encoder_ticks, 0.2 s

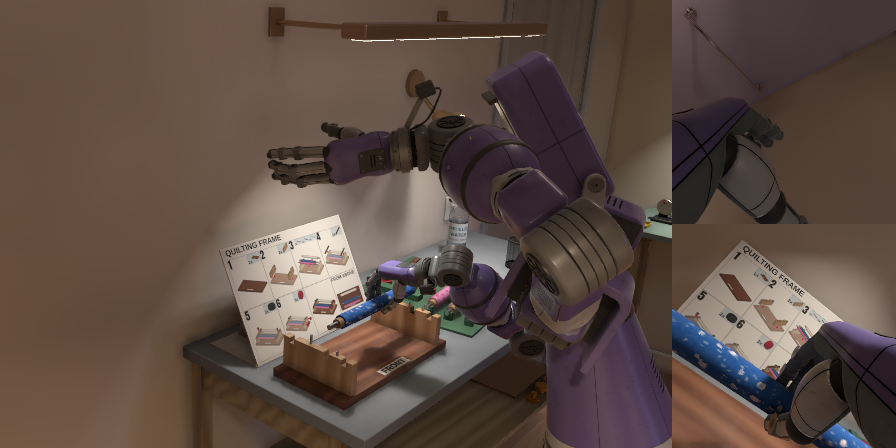R joints 29 24 -28 140 -15 -96 40, 443 -164 145, 41 -12 -91, 88 -20 42, 26, tips 15 26 124, 21 66 125, 4 66 125, -12 66 122. L joints 34 123 24 132 -112 69 1, 408 301 589, 96 -27 -1, -26 -93 28, 96, tips 15 12 123, 21 -106 124, 4 -106 125, -13 -107 122. Torso joints 514. Base. Camera -84 1256 805, 39 -87 -30, -90 -42 4
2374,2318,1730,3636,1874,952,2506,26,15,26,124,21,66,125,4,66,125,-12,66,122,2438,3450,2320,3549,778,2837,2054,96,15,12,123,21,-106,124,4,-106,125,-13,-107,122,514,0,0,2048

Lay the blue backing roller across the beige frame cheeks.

2359,2291,1663,3620,1801,959,2533,11,15,42,120,21,58,123,4,63,124,-12,63,121,2441,3451,2322,3549,781,2838,2053,96,15,12,123,21,-106,124,4,-106,125,-13,-107,122,513,0,0,2048
